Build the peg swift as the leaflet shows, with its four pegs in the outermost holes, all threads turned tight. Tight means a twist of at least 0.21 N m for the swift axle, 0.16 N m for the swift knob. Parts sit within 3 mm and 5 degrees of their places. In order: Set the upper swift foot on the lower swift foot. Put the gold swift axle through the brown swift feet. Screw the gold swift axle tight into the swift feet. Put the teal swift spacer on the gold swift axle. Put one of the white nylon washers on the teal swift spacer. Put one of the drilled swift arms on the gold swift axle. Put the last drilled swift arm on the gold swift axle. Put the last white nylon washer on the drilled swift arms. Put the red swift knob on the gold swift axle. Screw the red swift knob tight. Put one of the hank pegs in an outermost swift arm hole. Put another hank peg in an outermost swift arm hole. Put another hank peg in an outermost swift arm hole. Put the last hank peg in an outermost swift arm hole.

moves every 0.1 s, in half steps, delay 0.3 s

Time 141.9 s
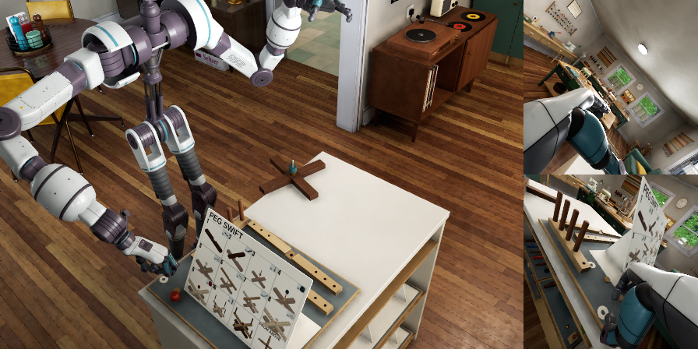C539 R401814519503600499597497475017t524532634i526584635m508555593e289700568 L557687719502512401400502498119t521513652i530370654m506370654e483784800

R502510501
R504512502
R504512502
R504512502
R503512499
R501510498
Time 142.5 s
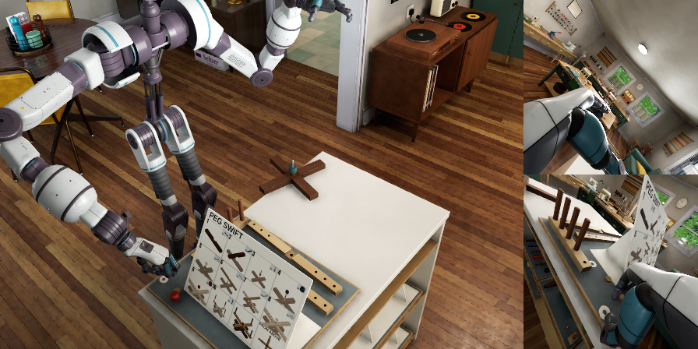C539 R402817519503600499597497475017t524532634i526584635m508555593e291701568 L557687719502512401400502498119t521514652i530370654m506370654e483784800

R501510498
R500512500
R499512502
R499512502
R500510500
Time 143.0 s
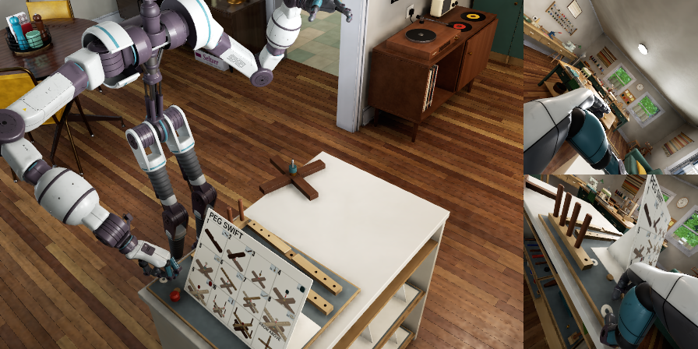C539 R402820519503600499597497475017t524532634i526584635m508555593e293702567 L557687719502512401400502498119t521514652i530370654m506370654e483784800

R501512498
R500512500
R500512500
R500512500
R500500500
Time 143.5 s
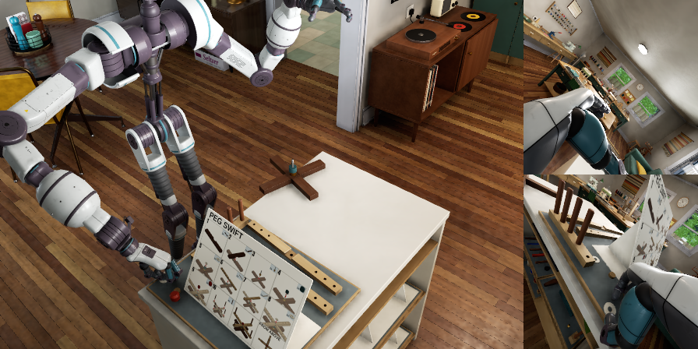C539 R402823519503600499597497475017t524532634i526584635m508555593e294703566 L557687719502512401400502498119t521513652i530370654m506370654e483784800

hold
hold
hold
hold
hold
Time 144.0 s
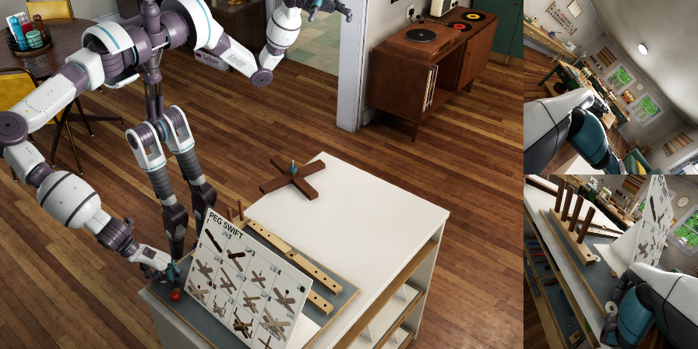C539 R402824519503600499597497475017t524532634i526584635m508555593e294703566 L557687719502512401400502498119t521513652i530370654m506370654e483784800

Ri500499500
Rt499504500i500496500
R500502500t500505500i501495500
Ri501495500
Ri500495500
Ri500495500
Rt500498499i500499499
R500504500t500500498i500498498m500500498
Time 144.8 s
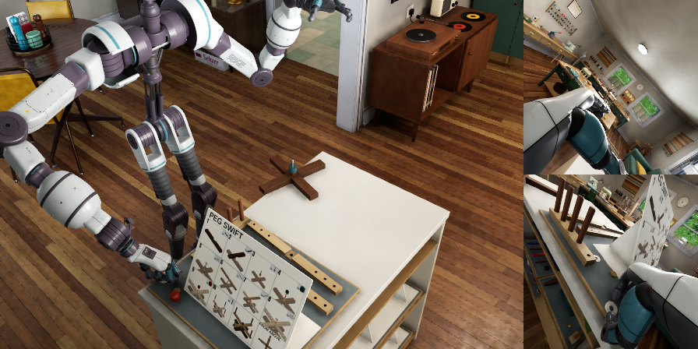C539 R402824519503600499597497475011t524536634i526580635m508555593e294703566 L557687719502512401400502498119t521514652i530370654m506370654e483784800

Rt500502498i500497498m500499496
hold
Rm500500496
R500498500m500500496
R500486500m500500496
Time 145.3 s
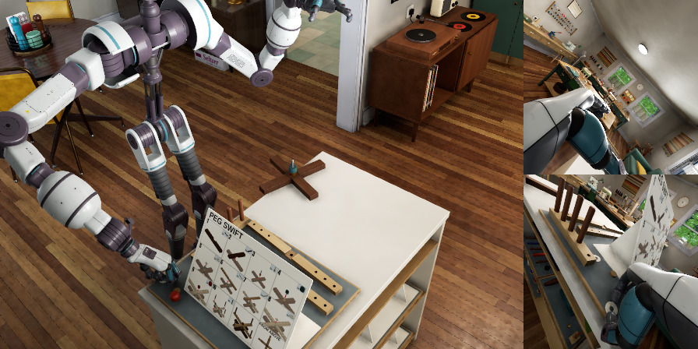C539 R402824519503600499597497475011t524535633i526578635m508554590e294703566 L557687719502512401400502498119t521514652i530370654m506370654e483784800

R500468500m500500496
R500450500498500499500
R501438503496500498500m500500497
R504418502490500498500i501496499m500501497
R506402502486500496500
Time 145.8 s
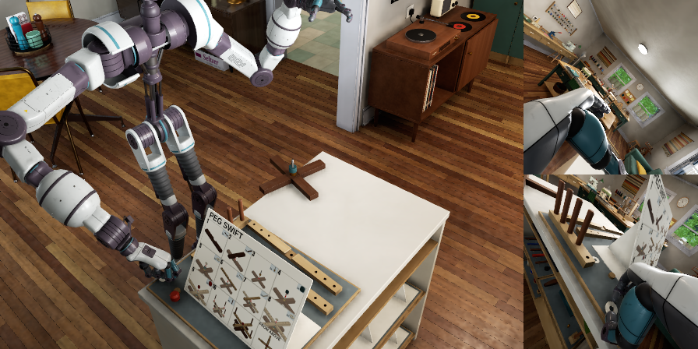C539 R402821519503600499597497475010t524536633i526578635m508554585e292702567 L557687719502512401400502498119t521513652i530370654m506370654e483784800

R511386505479500493500
R514380508473500491500
R521380511470500489500
R527390514467500486500
R532404516465500485500
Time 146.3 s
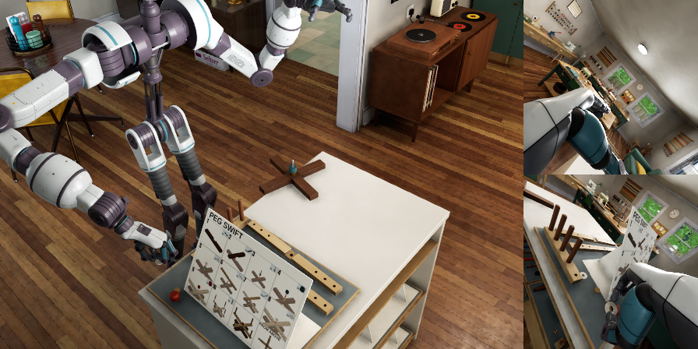C539 R404794519508599485597489476011t524536633i527578636m508555581e278698575 L557687719502512401400502498119t521513652i530370654m506370654e483784800

R535418520468500484500
R538430523470498485500
R539440526471498485500
R546448531473498482500
R551452537476498481500
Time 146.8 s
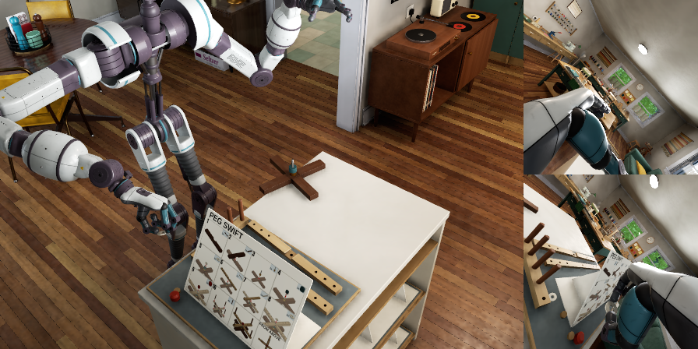C539 R412766522520588456594470482011t524536633i527578636m508555581e271698581 L557687719502512401400502498119t521513652i530370654m506370654e483784800

R564458549480496481500
R577462559485494480500
R587472570495494482500e555490458
R591482581504494485500e568484453
R594492586508492486500e578484451
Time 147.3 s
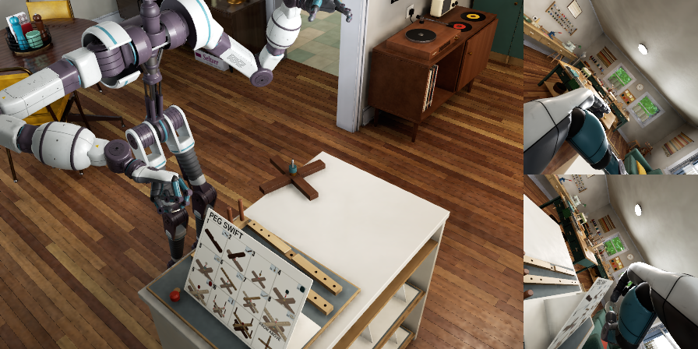C539 R425753530533573440588454491011t524536633i527578636m508555581e273697579 L557687719502512401400502498119t521514652i530370654m506370654e483784800

R589508591511492490500e586494452
R584516593511492490500e591502455
R581522594512492488500e594508458
R579530595512492488500e602516461
R579530595512492488500e606522467
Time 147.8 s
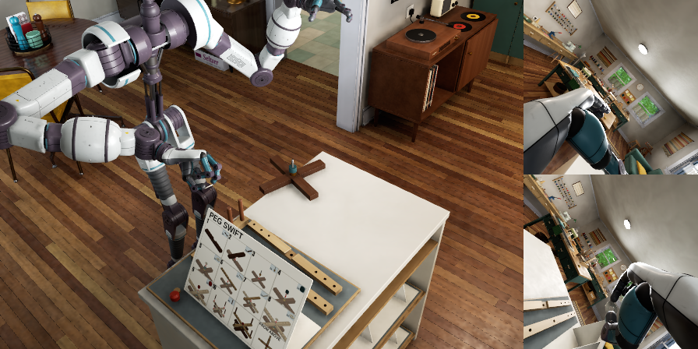C539 R451749555547570446581441494011t524536633i527578636m508555581e297695564 L557687719502512401400502498119t521514652i530370654m506370654e483783800

R576538596511492490500e608530472
R574538597511492490500e610536478
R569544597514492493500e611542485
R570544595516494498500e611540489
R570542595520494504500e615530495
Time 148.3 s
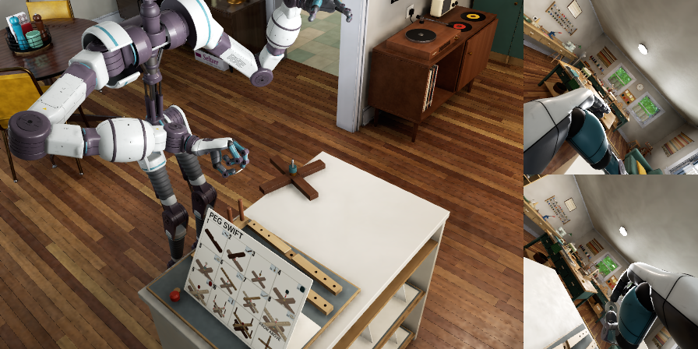C539 R473757581558570458575434493011t524536633i527578636m508555581e326701556 L557687719502512401400502498119t521514652i530370654m506370654e483783800

R567548597523494512500e619520501
R568548595523494518500e623510507
R568546595522496525500e626500515
R565552596523498532500e634494523
R565554596524498536500e637486531
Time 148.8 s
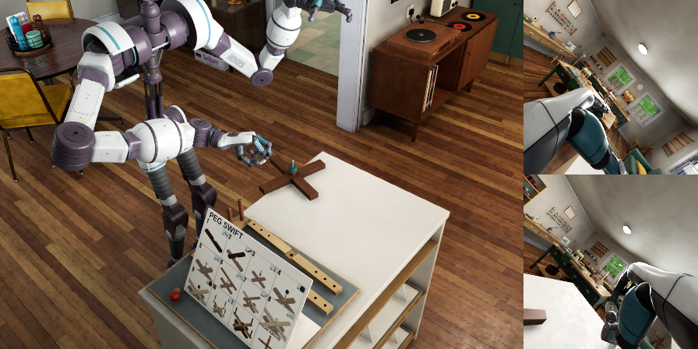C539 R491770607556578474578439485011t524536633i527578636m508555581e358709555 L557687719502512401400502498119t521513652i530370654m506370654e483784800

R564558593519498541500e642478539
R563554590519498543500e642472550
R555556580514500543500e629474555
R544550565511500540500e607480555
R529542543507500529500e575490543
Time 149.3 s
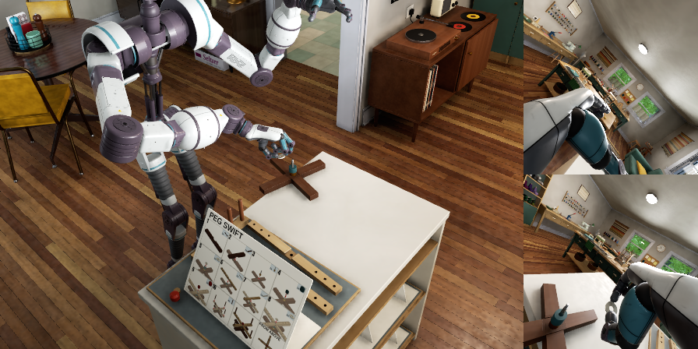C539 R508786633528596492593471477011t524536633i527578636m508555581e395705564 L557687719502512401400502498119t521514652i530370654m506370654e483784800

R516532522505500519500
R505518509502500510500
hold
R498500499500500500500
hold
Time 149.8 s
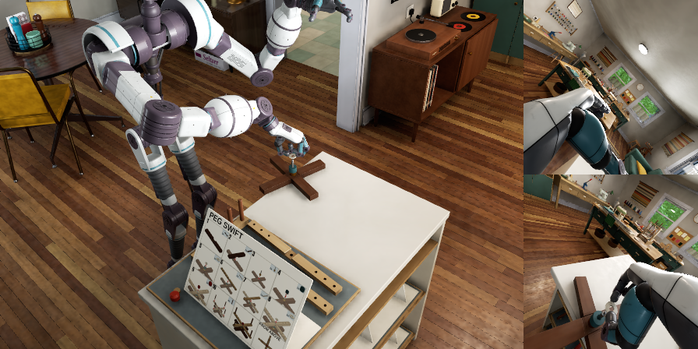C539 R515798647500600500597500476011t524536633i527578636m508555581e414703574 L557687720502512401400502498119t521514652i530370654m506370654e483784800

hold
R499506502499500497500
R498510504498500495500
R498512504500500496500
R499510502
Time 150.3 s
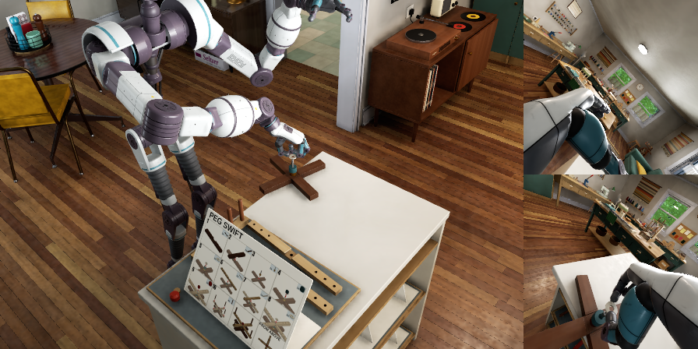C539 R515799647501600500597499476011t524536633i527578636m508555581e413704574 L557687719502512401400502498119t521514652i530370654m506370654e483784800

R500512500
R500512500
R500512500
R500512500
R500512500
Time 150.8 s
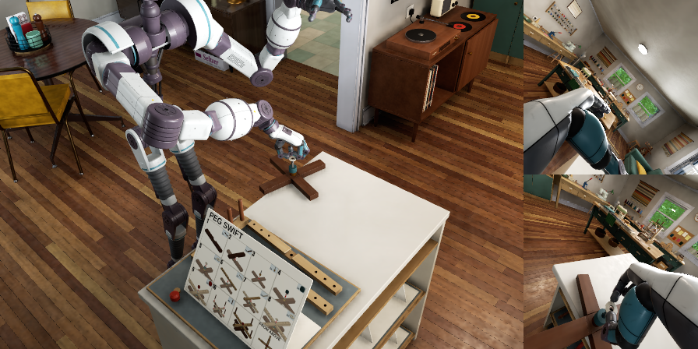C539 R515802647503600500597497476011t524536633i527578636m508555581e413707574 L557687719502512401400502498119t521514652i530370654m506370654e483784800

R500512500
R500512500e503502503
R500512500
R502510501
R499512502
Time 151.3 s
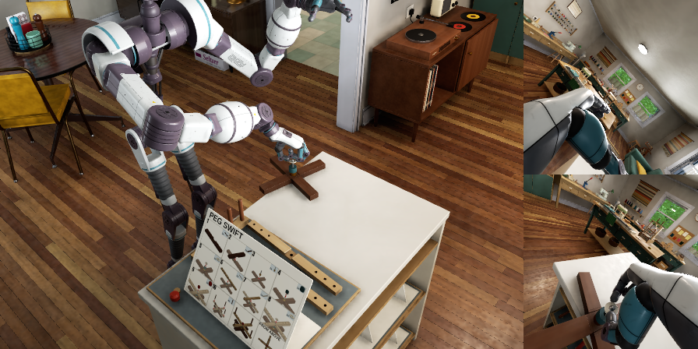C539 R515805647503600500597497476011t524536633i527578636m508555581e413709575 L557687719502512401400502498119t521513652i530370654m506370654e483784800

R500510500
R500510500
R500512500
R500512500
R500510500
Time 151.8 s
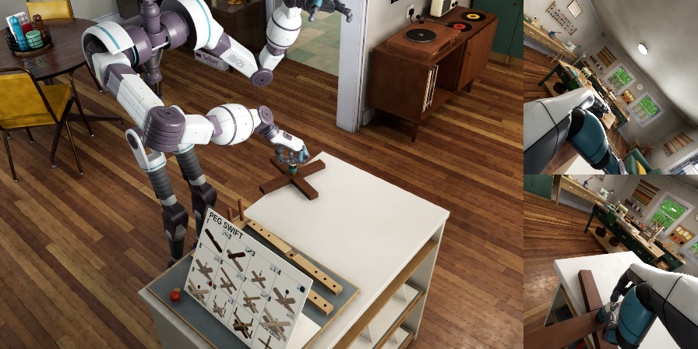C539 R515808647503600500597497476011t524536633i527578636m508555581e413711575 L557687719502512401400502498119t521514652i530370654m506370654e483784800

R500510500
R500508500
hold
hold
R500500500
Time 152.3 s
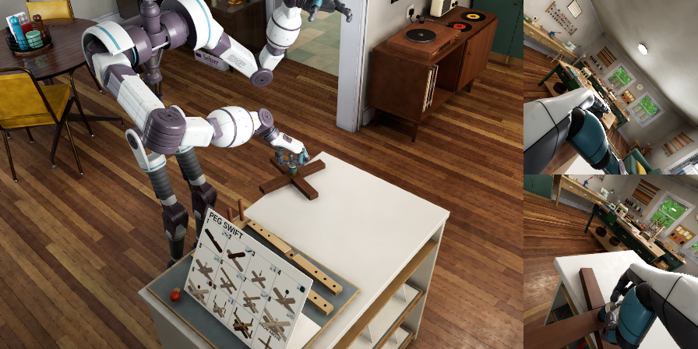C539 R515811647503600500597497476011t524536633i527578636m508555581e413713576 L557687719502512401400502498119t521513652i530370654m506370654e483784800

Rt500501500
Ri500499499
Rt500499500i500501500
hold
Ri500502500
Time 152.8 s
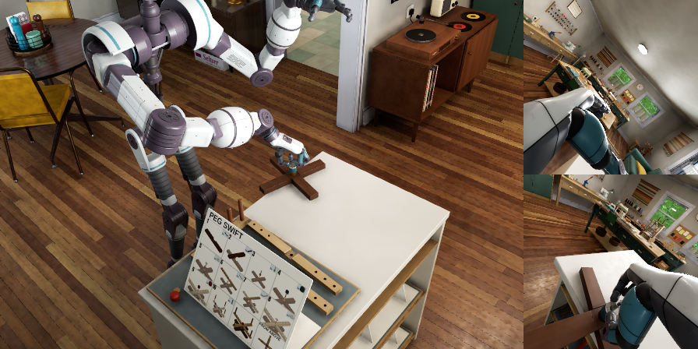C539 R515811647503600500597497476011t524535633i527578636m508555581e413713576 L557687719502512401400502498119t521513652i530370654m506370654e483784800

Rt500496500i499505500m500499504
Rt500493501i499508500m500500507
R499506497t500493501i498508500m500500508
R497510497t500497500i499505500m500500503
R497516497m500500506e502504501
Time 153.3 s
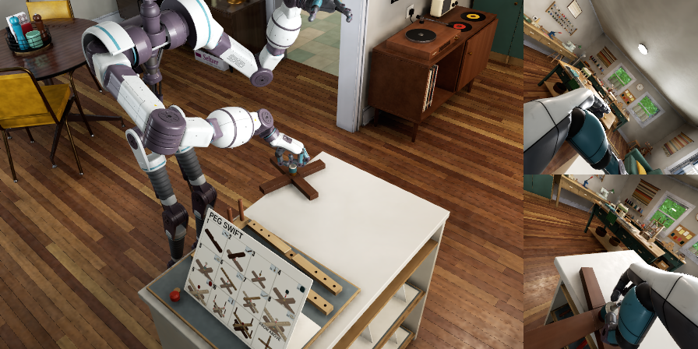C539 R515811647503600500597497476017t524531633i526583635m508554584e413713576 L557687719502512401400502498119t521514652i530370654m506370654e483784800

R499516497
R500512500m500500504
hold
hold
hold
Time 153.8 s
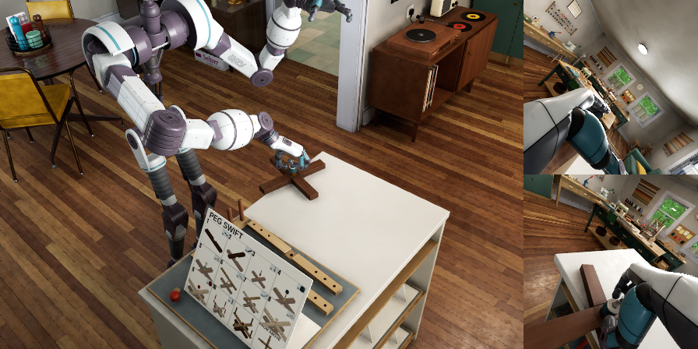C539 R515814647503600500597497476023t524528633i525588635m508555593e413715576 L557687719502512401400502498119t521513652i530370654m506370654e483784800

Rt500502500i500498500
Rt500505500i501495500
Ri501495500
Ri501495500
Rt500502500i500495500
Ri500495500
Rt500499499i500498499
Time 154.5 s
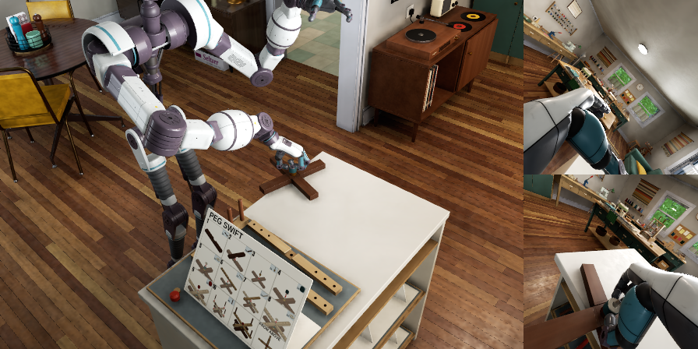C539 R515814647503600500597497476017t524532633i526584635m508554593e413715576 L557687719502512401400502498119t521514652i530370654m506370654e483784800

Rt501501499i501497498m500500497
Rt501504498i501495497m500499496
hold
Rt500506498i501493498m500500496
R500500500m500500496
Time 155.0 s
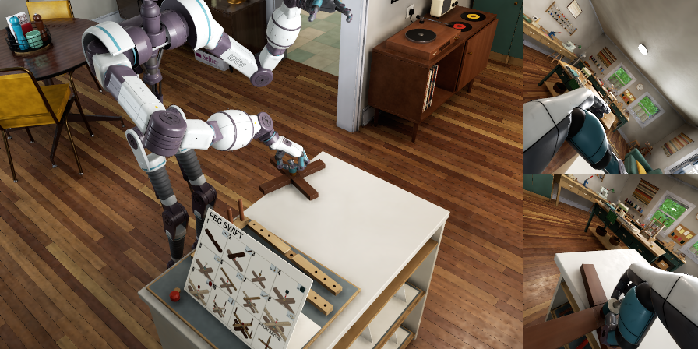C539 R515814647503600500597497476015t524532633i526581635m508554592e413715576 L557687719502512401400502498119t521513652i530370654m506370654e483784800

Rm500500496
Rm500500496
Rm500500496
hold
Rm500500496
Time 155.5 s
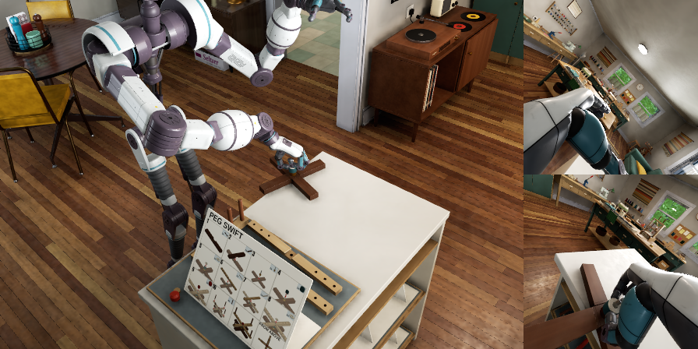C539 R515814647503600500597497476012t524534633i526580635m508554586e413715576 L557687719502512401400502498119t521513652i530370654m506370654e483784800

R501500498
R511500494
R524500489m500502499
R532500486
R536500483
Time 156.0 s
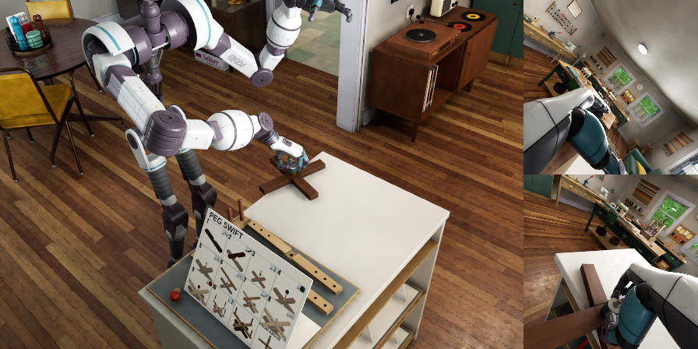C539 R515814647503600500597497476012t524534633i526580635m508554580e414715576 L557687719502512401400502498119t521513652i530370654m506370654e483784800

R538500484e517492512
R537500485e519490512
R536498483
R533500484
R535500485
